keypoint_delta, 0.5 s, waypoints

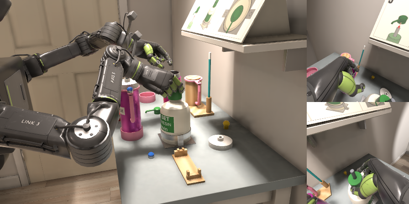R 54 257 817, 47 67 57, 77 0 -64, 27, tips 15 18 124, 14 74 125, 6 45 63, -10 42 56, -22 42 51. L 33 199 936, 61 67 -42, -57 1 -82, 24, tips 15 -20 124, 15 -75 125, 6 -43 74, -10 -40 66, -21 -39 60. Base. Camera 446, -2 34 94, 100 5 0

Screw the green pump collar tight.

R526501489437502516470503532t500492500i501509500m500498505r500500502l501498503 L500500500498500497503500505t500500500i500500500m500500500l501500499 B500500500
